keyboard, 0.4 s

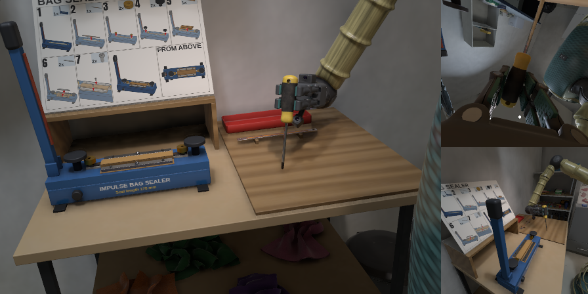R 132 267 863, -47 -23 -85, 87 0 -49, 32. Base. Camera 435, -3 40 92, 100 7 0

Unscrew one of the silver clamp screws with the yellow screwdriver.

> a2 f13 s2 k1 j1 x32
